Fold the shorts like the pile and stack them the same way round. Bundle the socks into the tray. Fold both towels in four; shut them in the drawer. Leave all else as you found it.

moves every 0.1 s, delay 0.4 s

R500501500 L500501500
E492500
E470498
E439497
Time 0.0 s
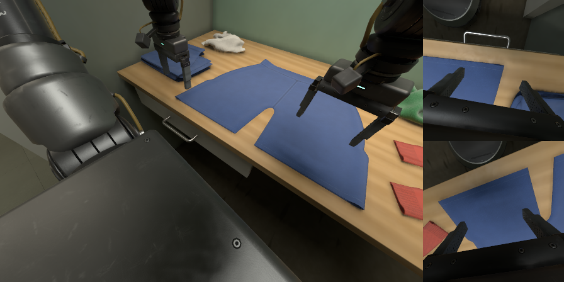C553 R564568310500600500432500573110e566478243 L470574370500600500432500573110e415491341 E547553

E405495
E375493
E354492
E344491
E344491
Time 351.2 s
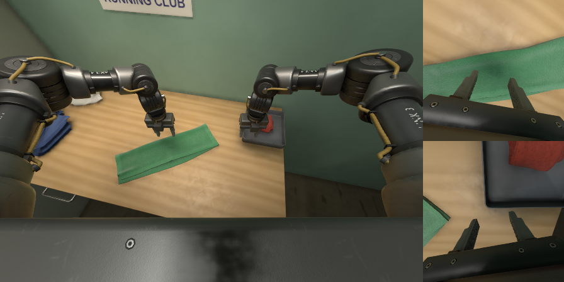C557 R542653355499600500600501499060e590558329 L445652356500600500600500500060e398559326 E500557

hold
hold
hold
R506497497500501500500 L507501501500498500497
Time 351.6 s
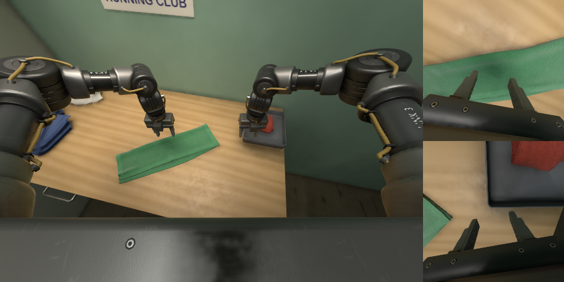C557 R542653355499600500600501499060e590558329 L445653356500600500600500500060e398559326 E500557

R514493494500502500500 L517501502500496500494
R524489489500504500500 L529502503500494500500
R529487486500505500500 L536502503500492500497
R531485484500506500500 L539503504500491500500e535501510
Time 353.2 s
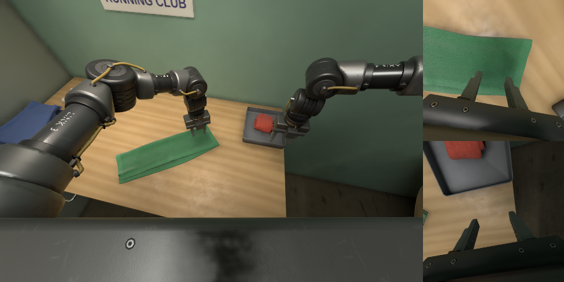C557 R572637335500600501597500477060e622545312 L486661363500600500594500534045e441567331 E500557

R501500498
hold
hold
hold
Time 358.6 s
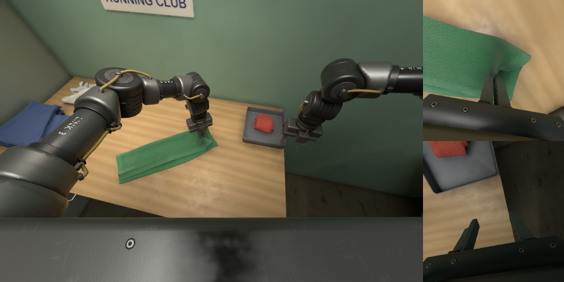C557 R576635331500600500596500474060e627544308 L484662362500600500592500540004e438568331 E500557

Le494491501
L498499499
hold
hold
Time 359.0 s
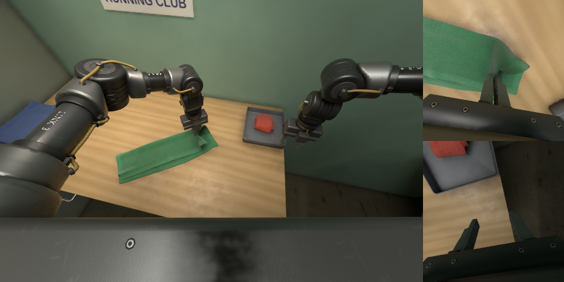C557 R577635330500600500596500474060e627544308 L479655360500600500592500540004e431563332 E500557

hold
L504505501501499498500
L509510503502499497500
L513517505502499495500
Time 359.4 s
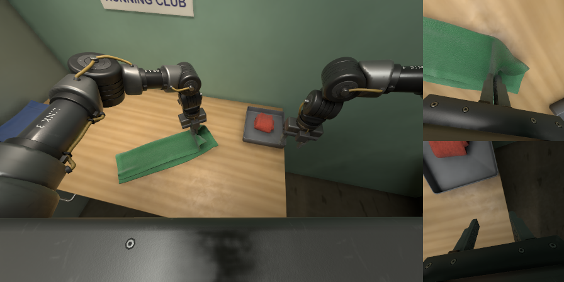C557 R576635331500600500596500474060e627543307 L478654360500600500592500540004e430561332 E500557

L516522506503500494500
L514525506504500492500
L511525505504500492500
L507522503503499493500
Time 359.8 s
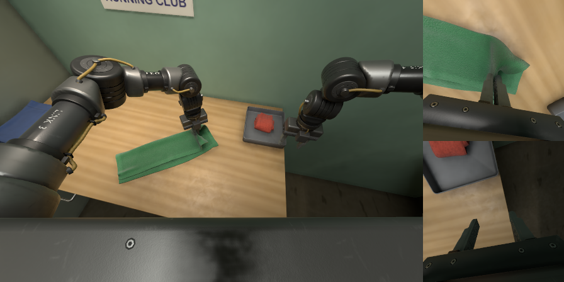C557 R576634331500600500596500474060e627543308 L482657361504600501591496540004e431564332 E500557

L504517502503500495500
L502510501502500497500
hold
hold
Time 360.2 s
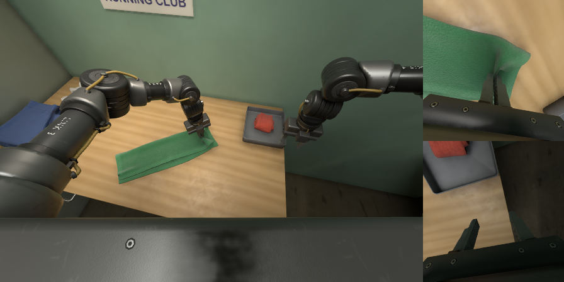C557 R576635330500600500596500474060e627543307 L487667363513599505590486540004e430572331 E500557

hold
hold
hold
L500502500
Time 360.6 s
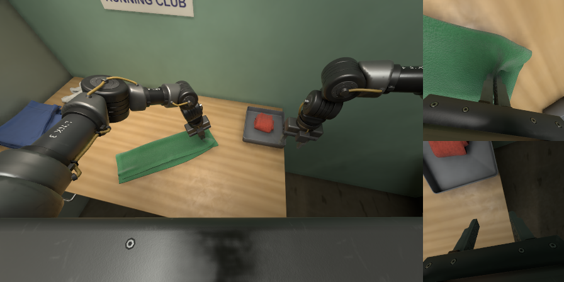C557 R576635331500600500596500474060e627543308 L487669363516599507590483540004e429574330 E500557

L500504500
hold
L500502500500500500510
L502501501500500500508
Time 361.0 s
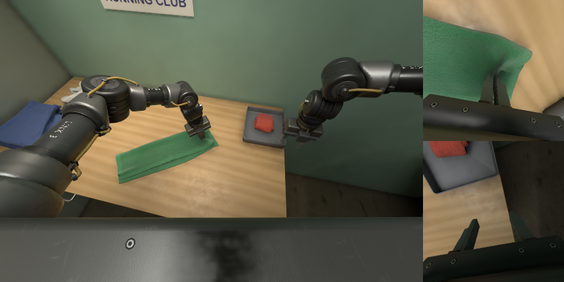C557 R576634331500600500596500474060e627543308 L487669363516599507590483540004e429574330 E500557

L503501501500500499516
L504501502
L504501502500500500517
L505500502
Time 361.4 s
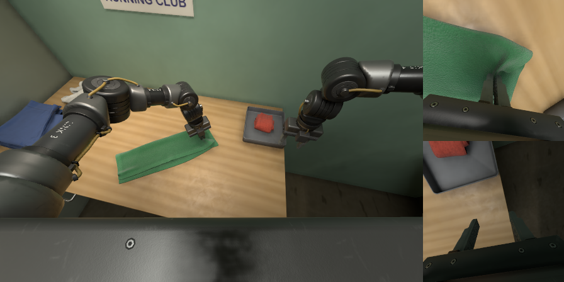C557 R576635331500600500596500474060e627543308 L487670364515599507590483540013e430574330 E500557

L504501502500500500510
L505501502
L505501502500500500509
L505500502
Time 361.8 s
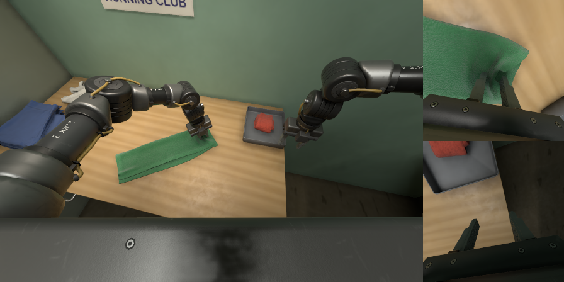C557 R576635331500600500596500474060e627543308 L489669364516599507590483540029e431574330 E500557

L504501502500500500507
L505501502
L504501502
hold
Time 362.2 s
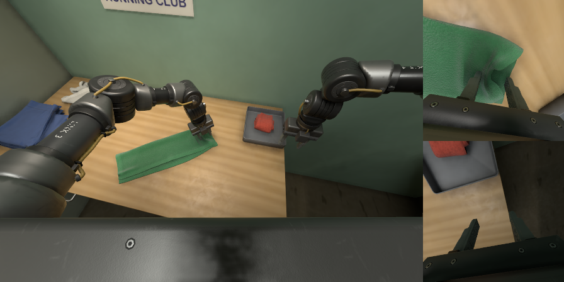C557 R576635331500600500596500474060e627543308 L491669365516599507590483540047e434574330 E500557

hold
hold
L500502500500500501496
L499503500499500503500
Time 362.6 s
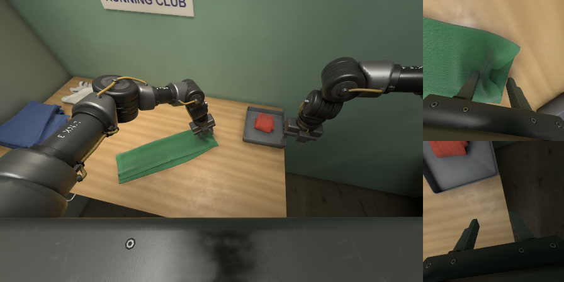C557 R576635331500600500596500474060e627543308 L492669366516599507590483540054e436574330 E500557

L499504499498500505493
L498505499497500507500
L498505499496500509500
L498504499496500509500
L499504499496500509500
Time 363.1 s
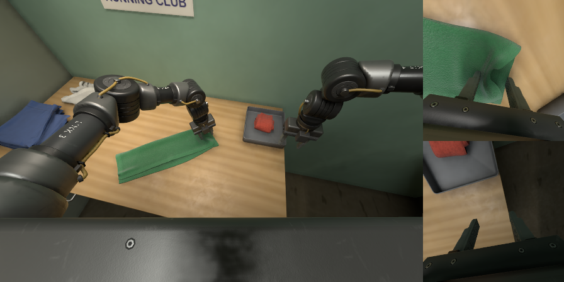C557 R577634331500600500596500474060e627543308 L492669366513599506590486540046e439574330 E500557

L499504500496500508500
L500504500497500506497
hold
L500503500500500501500
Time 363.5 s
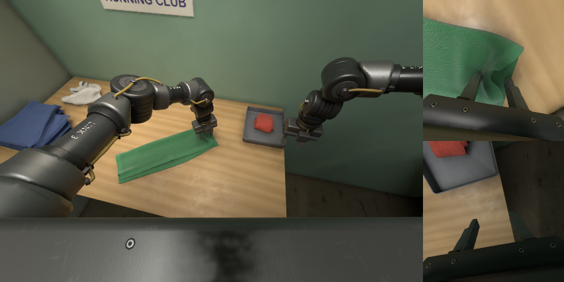C557 R576635331500600500596500474060e627543308 L491670365502600501591498540046e451574329 E500557

hold
L499504500
hold
L499503499500500500495
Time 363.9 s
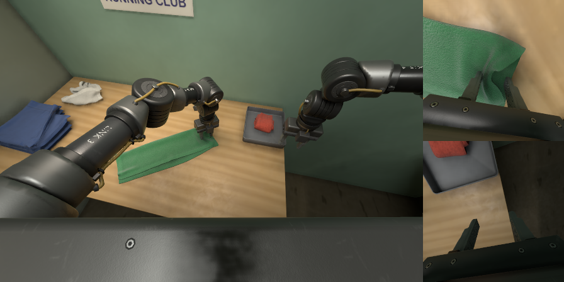C557 R576635331500600500596500474060e627543308 L491671366495600497591506540043e459575327 E500557

L498503499500500501500
L497504499500500501490
L496504498500500501490
L497503498499500501497
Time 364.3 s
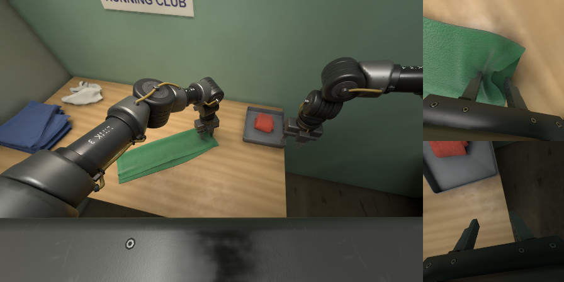C557 R576635331500600500596500474060e627543308 L492671366495600497591506540043e459575327 E500557

L496503499
L496504499499500501495
hold
L497503498500500501495
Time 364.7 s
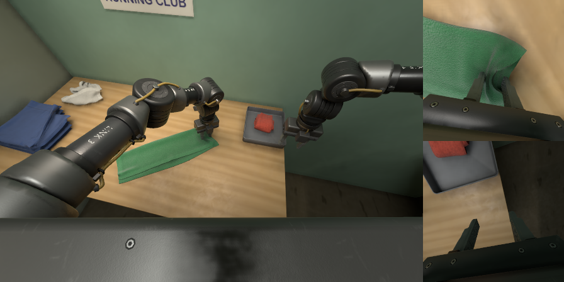C557 R576635331500600500596500474060e627543308 L491671365493600498591507540031e459575327 E500557

L496503498499500502500
L496504498499500502496
L496504499499500502500
L497503499499500502495
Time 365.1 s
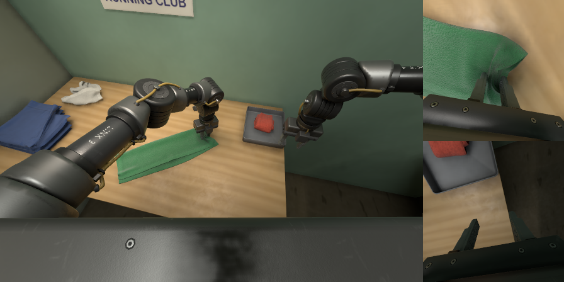C557 R576635331500600500596500474060e627543308 L490671365492600496591509540021e460575326 E500557

L496503498499500502500
L496503498499500502495
L496503498
L497503499500500501495
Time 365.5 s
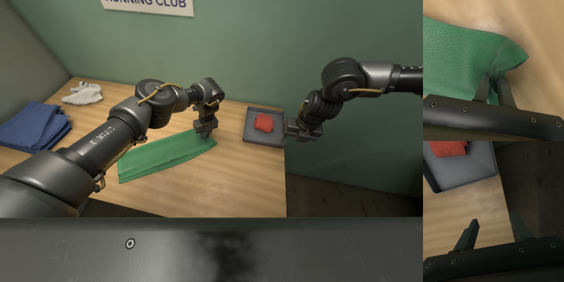C557 R576635331500600500596500474060e627543308 L489671364489599495591512540014e462575326 E500557

L497503499
L497503499500500500495
L498504499500500500495
hold
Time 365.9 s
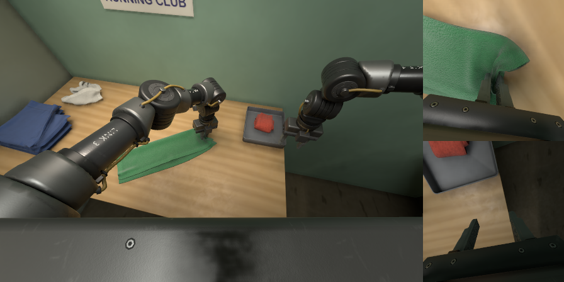C557 R576635331500600500596500474060e627543308 L488671364487599494591514540009e463575325 E500557

hold
hold
hold
hold
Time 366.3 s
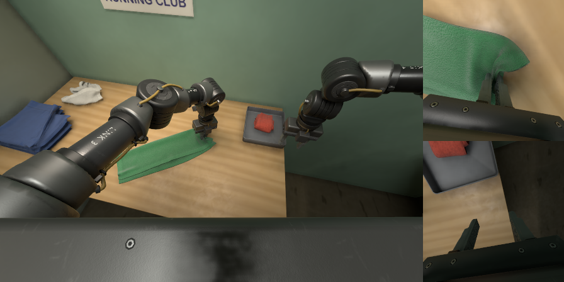C557 R576635331500600500596500474060e627543308 L488671364488599495591513540009e462575326 E500557

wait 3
L497499499500500499500
L495493498501500497500
L492484497502500495500
L489478496502500494500e454479513
L487474495502500495500e459475511
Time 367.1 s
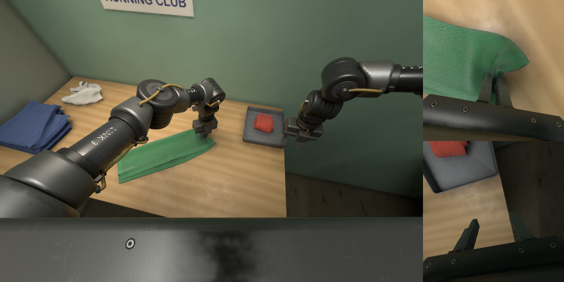C557 R576635331500600500596500474060e627543308 L487670364488599495591513540009e460575326 E500557

L486475493501500496500e462477507
L484476492501500496500e463477506
L482478492501500496500e465476505
L481479492501500497500e466477501
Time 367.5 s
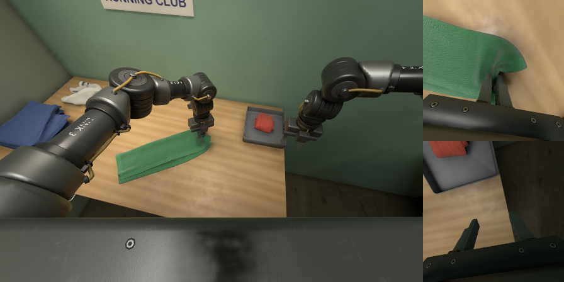C557 R577635330500600500596500474060e628543307 L484663362494600498591506540009e444567331 E500557

L480480491501500496500
L480479491501500496500
L480480490501500495500
L480480491502500495500
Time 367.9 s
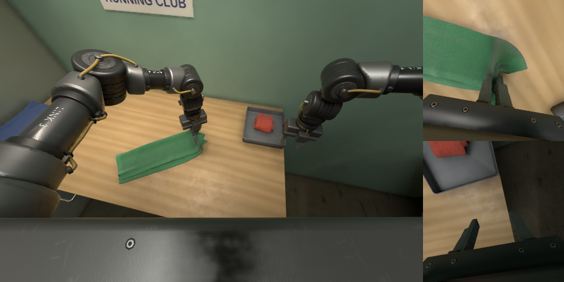C557 R576635330500600500596500474060e627543308 L477653359499600500591501540008e429558333 E500557

L478481490502500495500
L478483490502500495500
L478485490502500495500
L478489490502500494500
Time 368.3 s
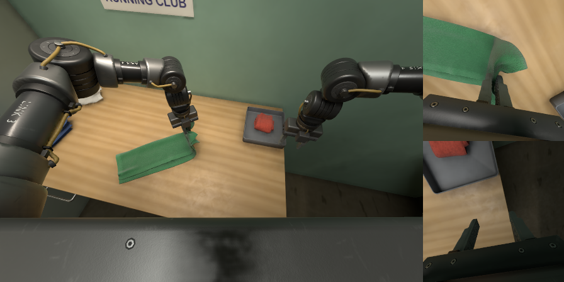C557 R576635330500600500596500474060e627543308 L468645355505600503591495540008e414552331 E500557

L477492489502500494500
L476495489502500493500
L475496489503500492500
L474497489504500492500
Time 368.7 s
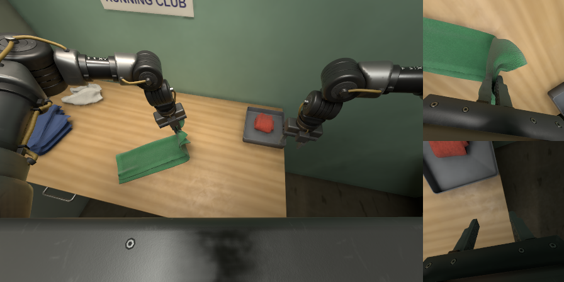C557 R576635330500600500596500474060e627543308 L460638351511599506591487540008e399549326 E500557

L473498488504500492500
L473499488503500492500
L474500488503500492500
L475502488503500491500
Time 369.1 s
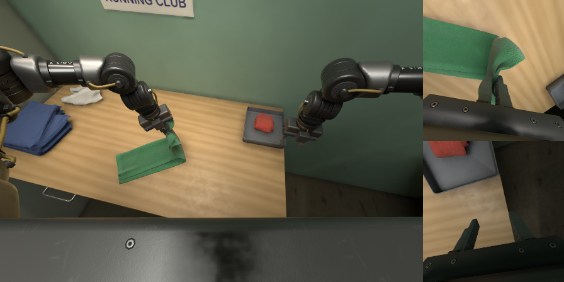C557 R576635330500600500596500474060e627543307 L449636347521597510589477539008e381550318 E500557

L477504489504500491500
L477509489504500492500
L477512490504500492500
L477516490503500492500
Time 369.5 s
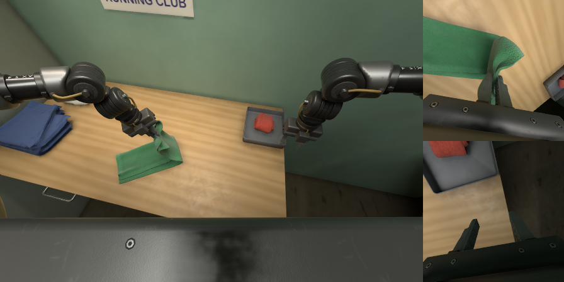C557 R576635330500600500596500474060e627543308 L439635342531594514586466538008e366553305 E500557

L478518490503500491500
L479519490504500491500
L478519490504500492500
L479518490504500492500
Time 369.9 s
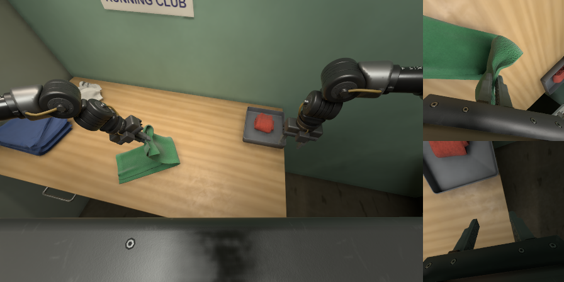C557 R576635331500600500596500474060e627543308 L430640338541589518582455536008e354558290 E500557

L480518491503499493500
L480519491503499493500
L481519492503500493500
L484516493503500494500
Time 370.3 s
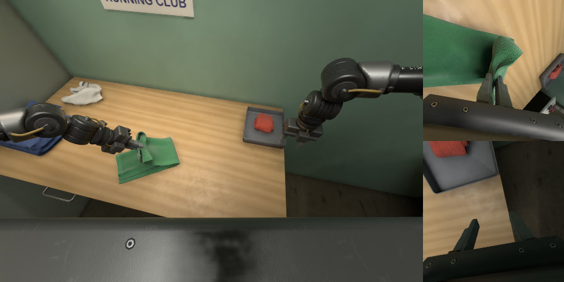C557 R577635331500600500596500474060e627543308 L421647334550583522576445533008e348562277 E500557

L488512494502500496500
L494507497
hold
hold
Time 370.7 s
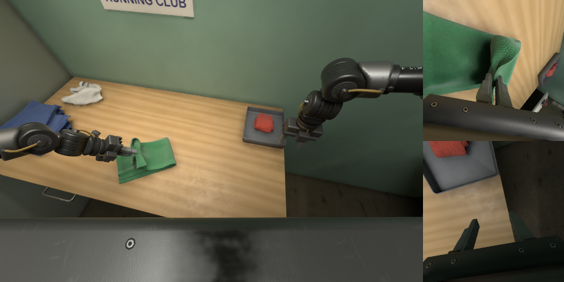C557 R577635331500600500596500474060e627543308 L413654331557578525571437532008e345565269 E500557

hold
L500501499501500499500
L500501499
hold
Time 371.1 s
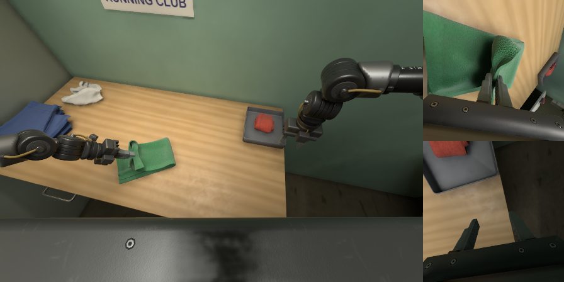C557 R576635330500600500596500474060e627543308 L412656330558577526570436531008e344565268 E500557

hold
hold
hold
L500500501
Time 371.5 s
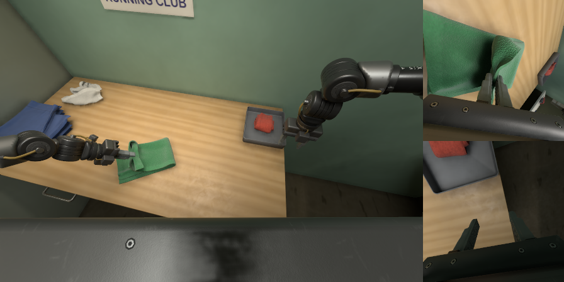C557 R576635330500600500596500474060e627543308 L412656330559577526570436531008e344565268 E500557

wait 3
L498503499500500498500
L495505498501500497500
L491508496502500496500
L488510495502500496500
L487512495502500495500
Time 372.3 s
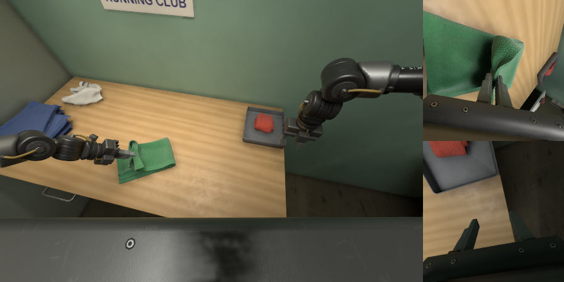C557 R576635330500600500596500474060e627543308 L412655330559576526570436531008e344566268 E500557

L488513496502500495500
L490514496502500495500
L492514496502500495500
L493513497502500496500
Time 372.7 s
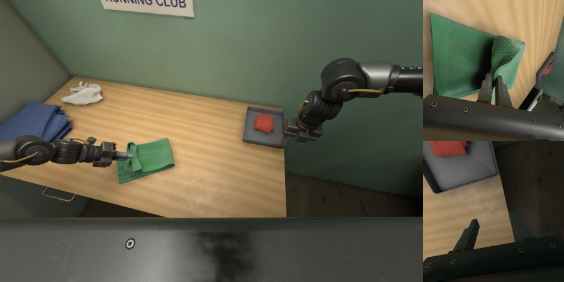C557 R576635331500600500596500474060e627543308 L408659329562573528567432529008e344567265 E500557

L495510498502500497500
L497506499
hold
hold
